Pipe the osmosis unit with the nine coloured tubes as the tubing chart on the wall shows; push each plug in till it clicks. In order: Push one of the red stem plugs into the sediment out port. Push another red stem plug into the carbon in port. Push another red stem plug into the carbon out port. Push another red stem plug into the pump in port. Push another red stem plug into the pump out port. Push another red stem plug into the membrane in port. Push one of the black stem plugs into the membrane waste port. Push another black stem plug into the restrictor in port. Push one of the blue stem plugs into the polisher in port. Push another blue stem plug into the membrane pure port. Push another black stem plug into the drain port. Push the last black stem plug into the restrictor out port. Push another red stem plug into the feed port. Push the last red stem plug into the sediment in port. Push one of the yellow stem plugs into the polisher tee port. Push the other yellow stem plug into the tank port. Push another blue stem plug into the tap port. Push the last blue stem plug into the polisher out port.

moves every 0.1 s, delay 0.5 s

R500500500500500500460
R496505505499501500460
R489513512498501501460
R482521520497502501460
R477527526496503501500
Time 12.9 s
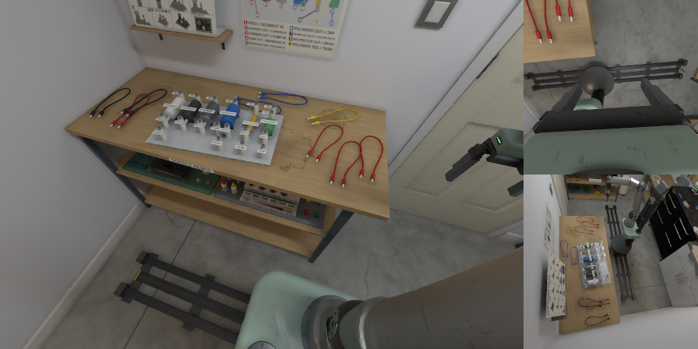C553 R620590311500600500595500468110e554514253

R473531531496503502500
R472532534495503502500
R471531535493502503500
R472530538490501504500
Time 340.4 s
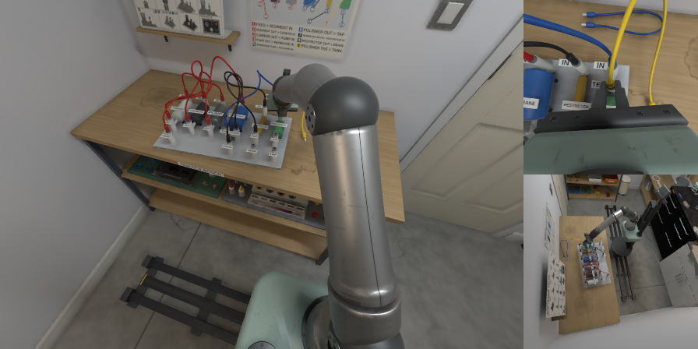C553 R522629429505579561600498494014e531544313

hold
hold
hold
hold
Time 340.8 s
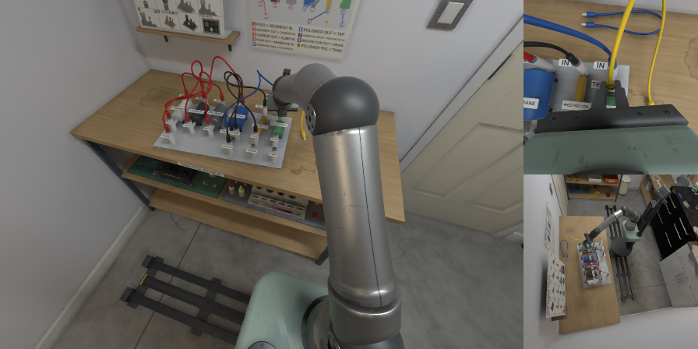C553 R522629429505580560600498494014e531544313

hold
hold
hold
hold
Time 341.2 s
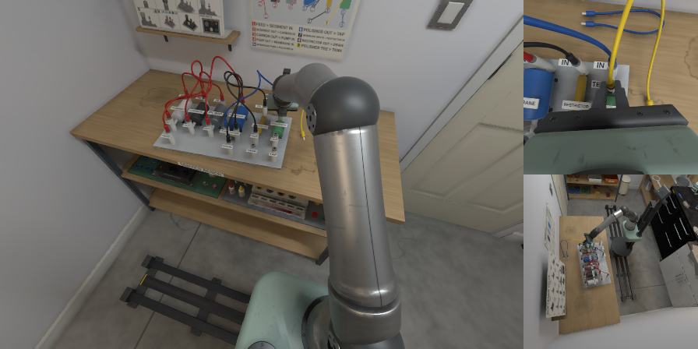C553 R522629429505580560600498494014e531544313

hold
hold
hold
hold
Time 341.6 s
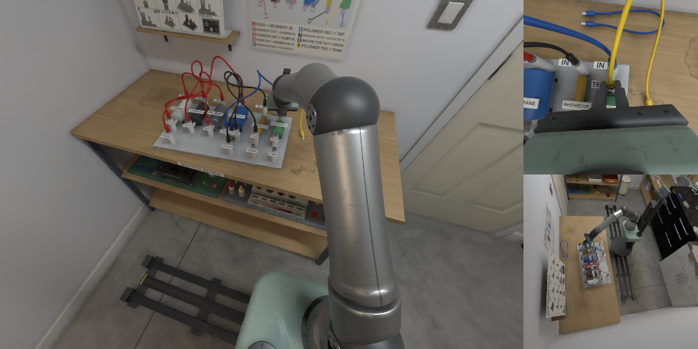C553 R522629429505580560600498494014e531544313

hold
hold
hold
hold
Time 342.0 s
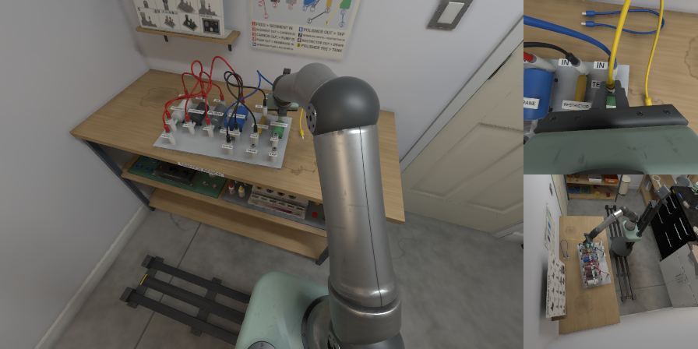C553 R522629429505580560600498494014e531544313

hold
hold
hold
hold
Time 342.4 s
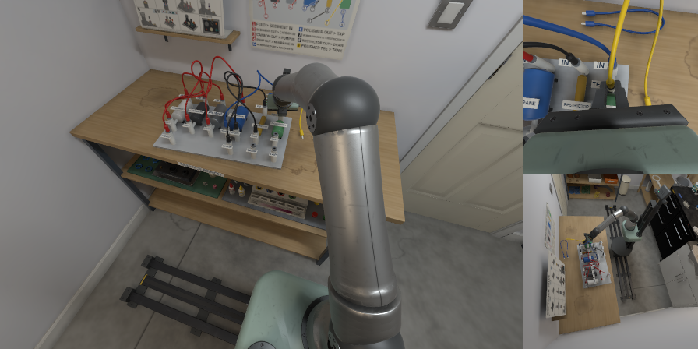C553 R522629429505580560600498494014e531544313

hold
hold
hold
hold
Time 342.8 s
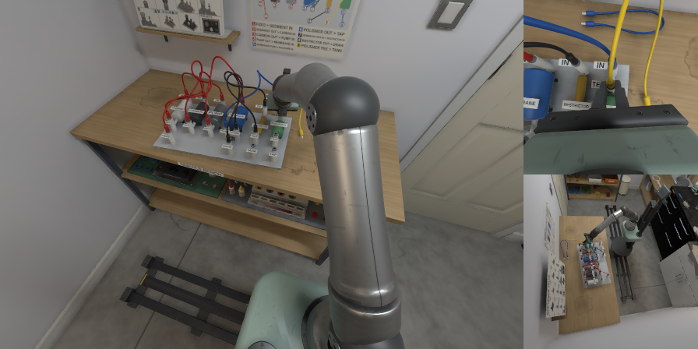C553 R522629429505580560600498494014e531544313

hold
hold
hold
hold
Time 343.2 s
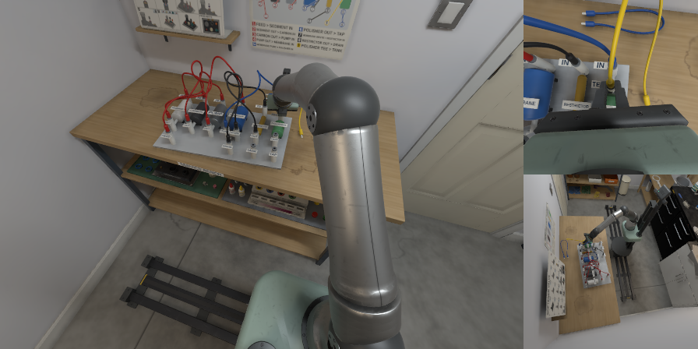C553 R522629429505580560600498494014e531544313

hold
hold
hold
R500500499500500500513
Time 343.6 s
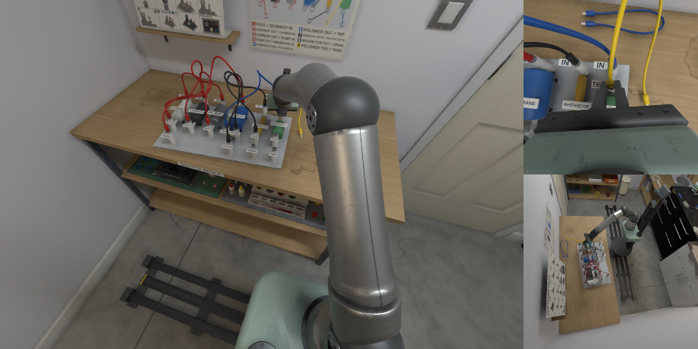C553 R522629429505580560600498494014e531544313

hold
hold
hold
R500497499500500500503
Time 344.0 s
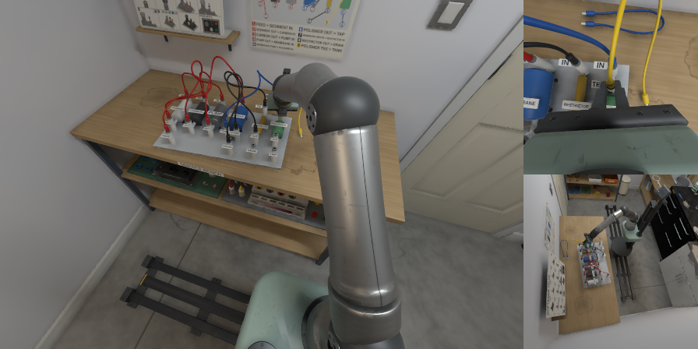C553 R522629429505580560600498494014e531544313

R500487493
R499476485
R498464479499500500500
R498456478497499500500
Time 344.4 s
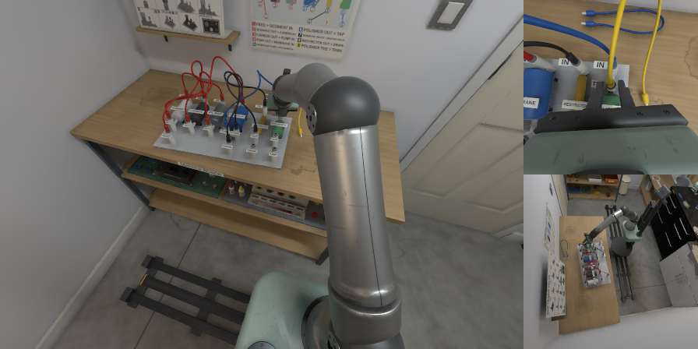C553 R522629428505580560600498494027e531543312

R498449482493498499500
R500446487490497498500
R504445489489496497500
R513450489490496496500
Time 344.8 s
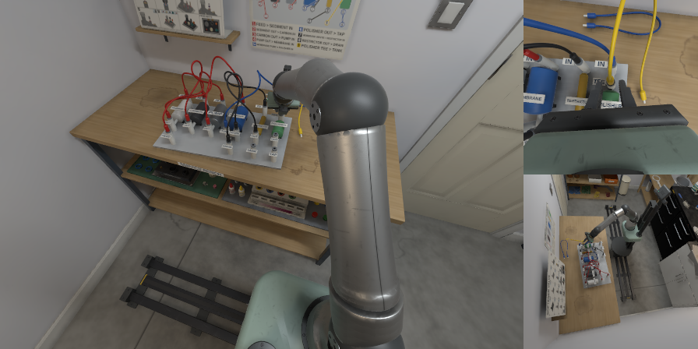C553 R522623425505580560600498494030e531539308

R531471491494497496500
R545497493497499496500
R541524496492500495500
R527544499485500495500
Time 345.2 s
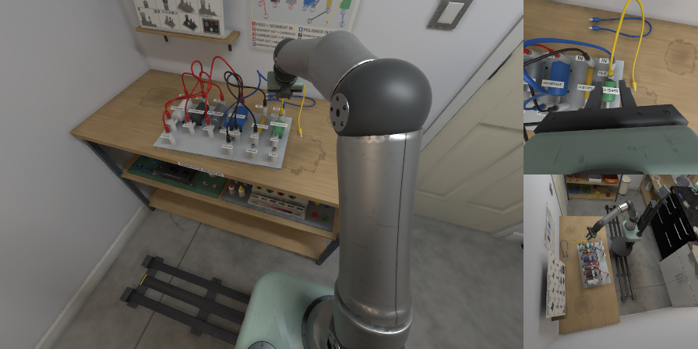C553 R521602417505585553600496497030e535532300

R513556504479500495500
R503556504476501495500
R498553504478501495500
R499548503482500496500
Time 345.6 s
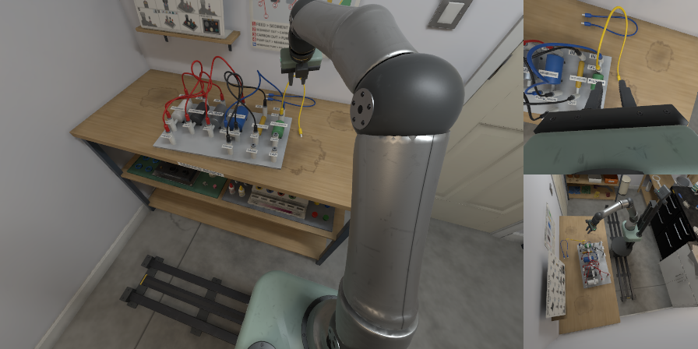C553 R533589413508589545600490502030e540530298

R501540502487500498500
R502534501492500499500
R503525500496500499500
R502518500
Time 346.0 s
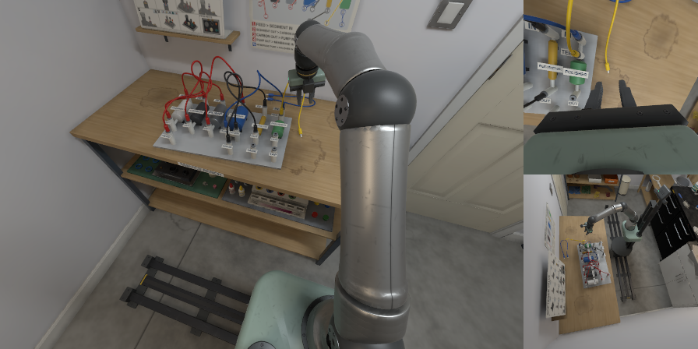C553 R541611414515597517599484506030e540544314

R501510500
R501502499500500500500
hold
hold
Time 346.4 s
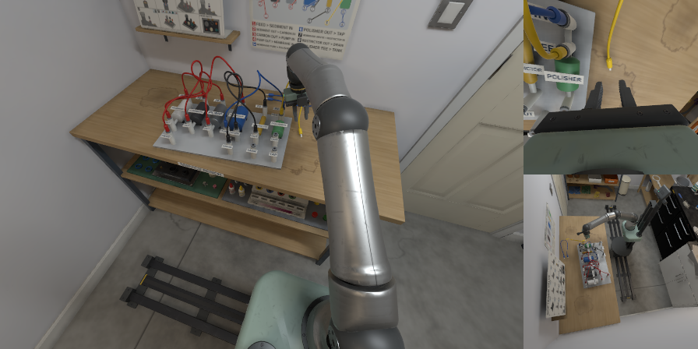C553 R541629415519598496598482509030e539562327

R500509507502499500500
R502518512503499500500
R503524512503500500500
R504523509503500501500
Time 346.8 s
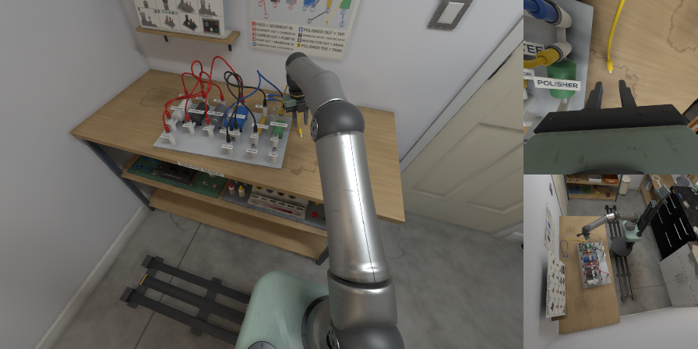C553 R541634415519598495598481509030e539564328

R504521505
R503517501
R501509500
R501503500
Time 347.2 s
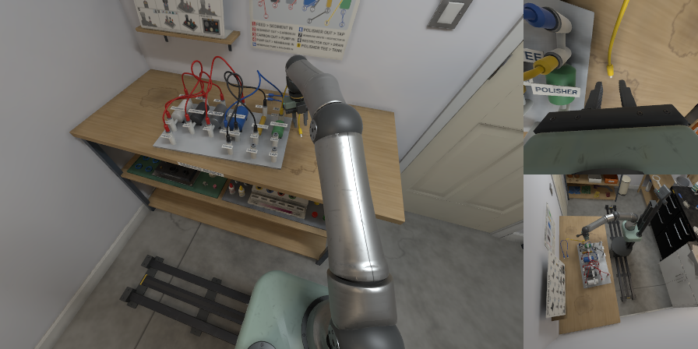C553 R542638417519598497598481510030e539566330

hold
R500500500500500500470
hold
hold
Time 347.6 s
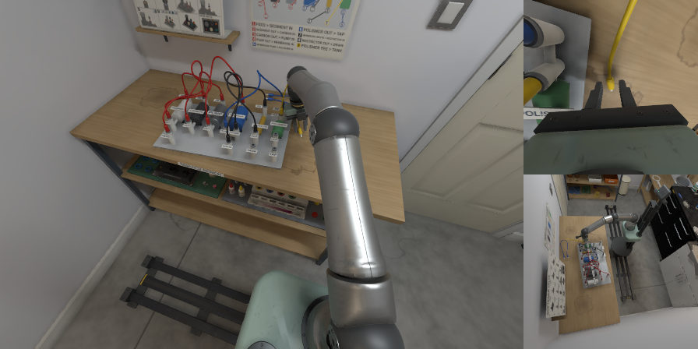C553 R543647420518598500598482509030e540570332

hold
hold
hold
R499486500
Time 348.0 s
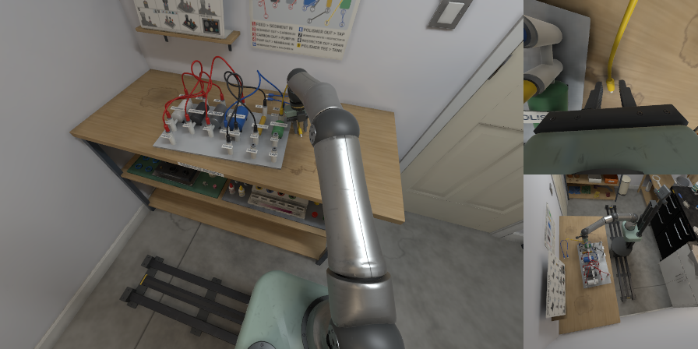C553 R544648420519598500598482509028e540570332

R498470499
R497457495502499500500
R497452489504498500500
R496451478508495501500
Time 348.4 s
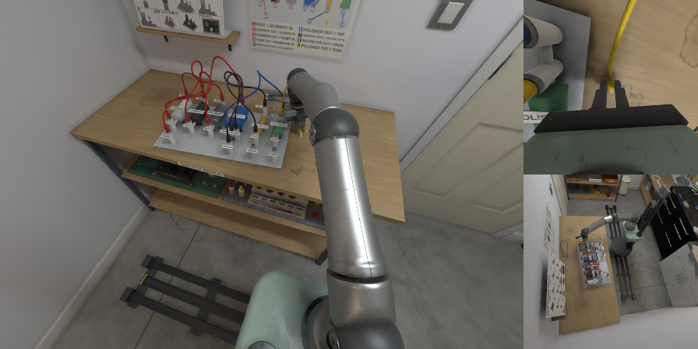C553 R543648420519598500598482509014e540570332

R494455468511493503500
R493457461513492504500
R493459459513492504500
R493460457514491505500
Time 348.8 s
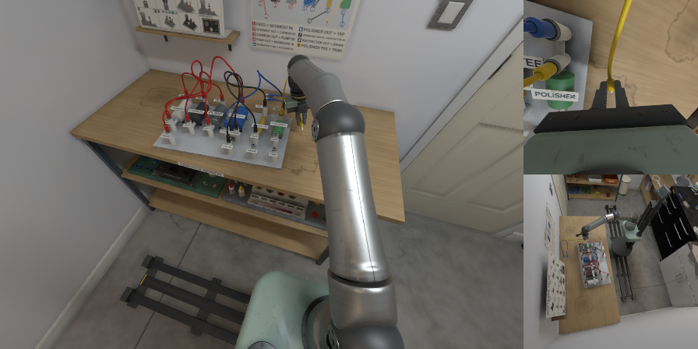C554 R543634418518598502598481510014e539565329

R492461457514490506500
R488461457515489507500
R483462458516487508500
R475465464517484509500
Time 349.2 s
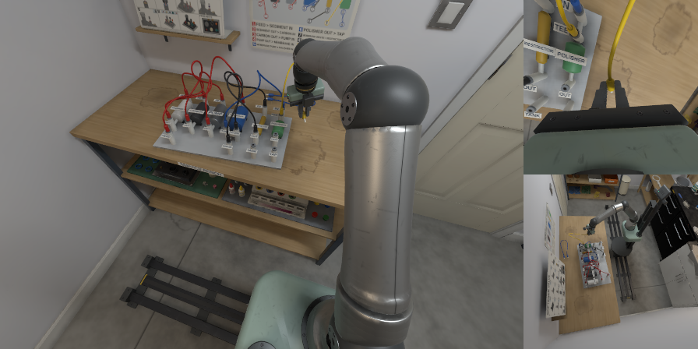C553 R540614404513597521597483517014e541538308

R467471472516481511500
R458481485515479512500
R451490497514477512500
R447501508512476513500
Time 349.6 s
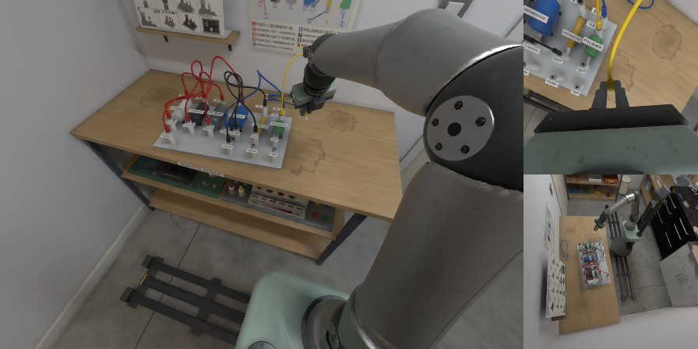C553 R535597385499590545595487529014e545519277

R446509513511476513500
R452522516509477514500
R461533516508479515500
R476542513506484513500e509518556
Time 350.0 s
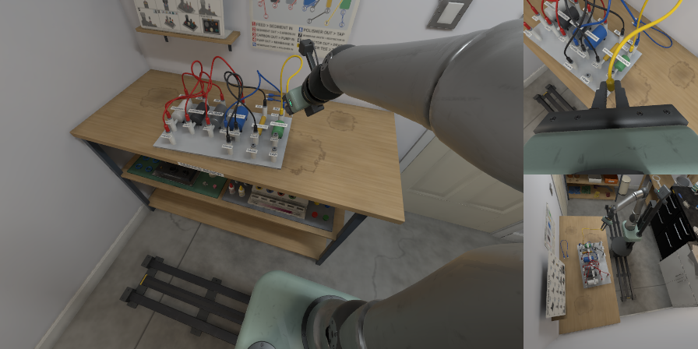C553 R520586375470574560584492553014e545514254

R490546508504490509500
R497544504502494505500
R500538503501496503500
R499530501
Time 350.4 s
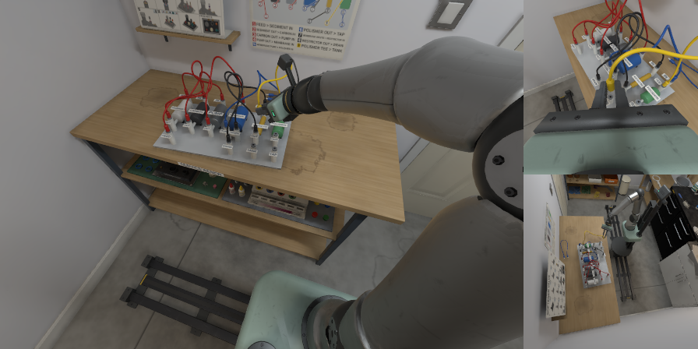C553 R498592380437557554563496578014e546516266

R499522501
R500512500
hold
hold
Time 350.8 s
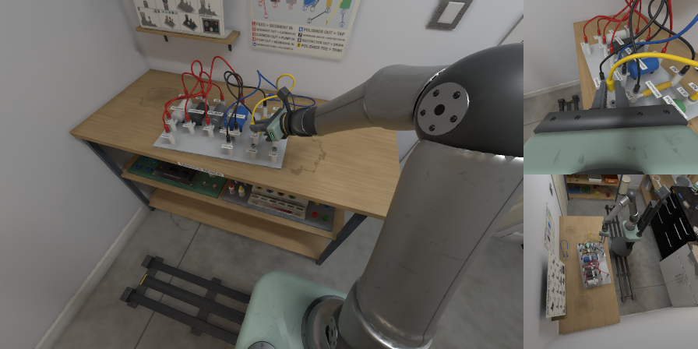C553 R494611383424546547552499585014e550524287

hold
hold
R500502500
R500504500501500501500
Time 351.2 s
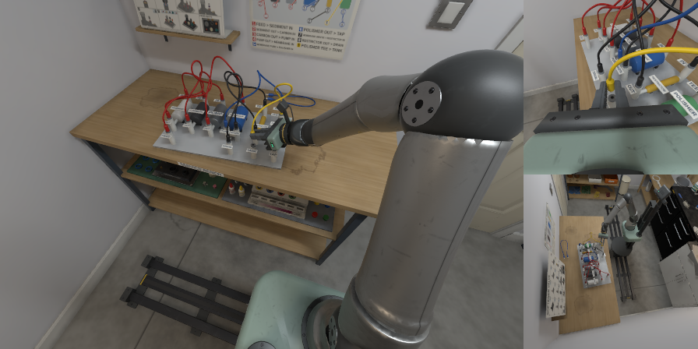C553 R494619383423545546551499586014e552528294

R500505500
R500505500
R500504500
R500504500
R500505500500500501500
R500505500
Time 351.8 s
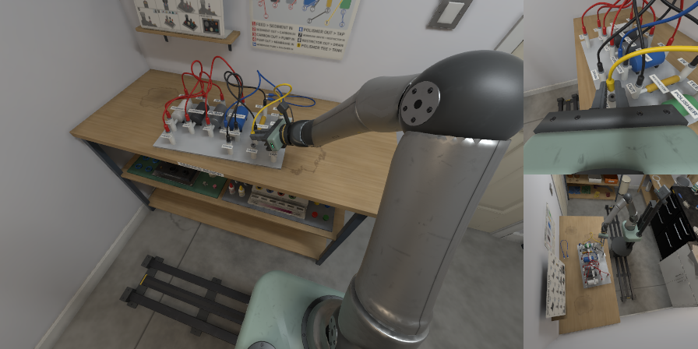C553 R494620383423545546551499586014e552528295

R500505500
R500504500
R500505500
R500505500
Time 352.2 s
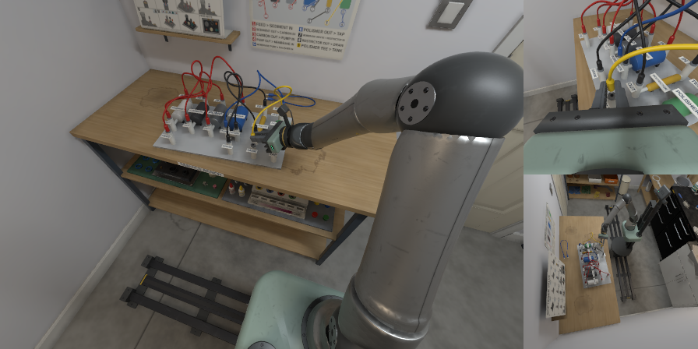C553 R494622383423544546551499586014e552529296

R500505500
R500505500
R500506500
R500506500
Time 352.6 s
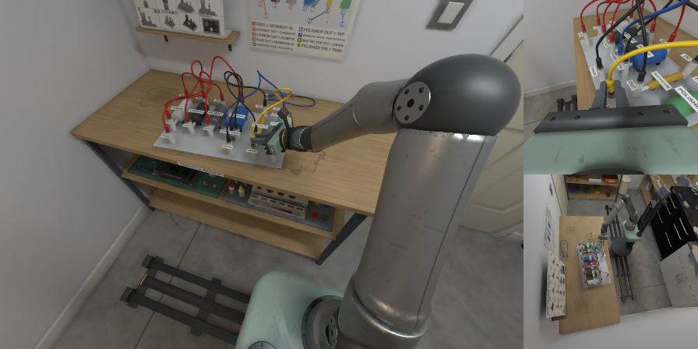C553 R494624383423543546551499586014e553530298

R500507500
R500507500
R500508500
R500509500
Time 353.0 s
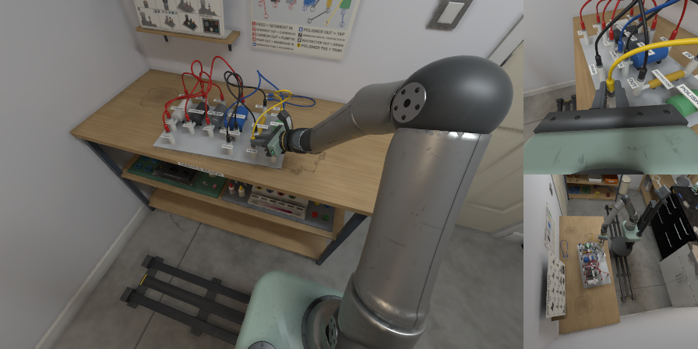C553 R494626383423543546551499586014e553531300

R500511500
R499512500
R500509500
hold
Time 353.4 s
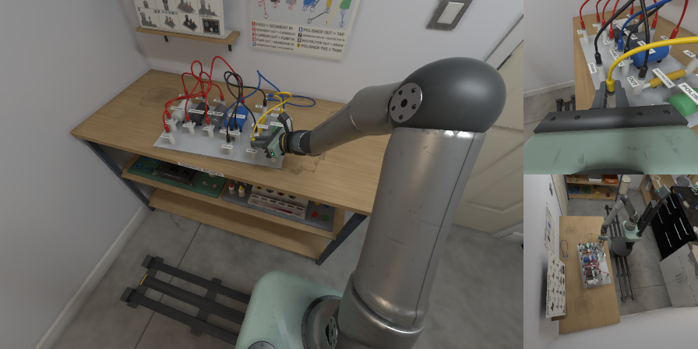C553 R494627384422542547551499586014e553532301

R500508500
R500506500
R500504500
R500501500
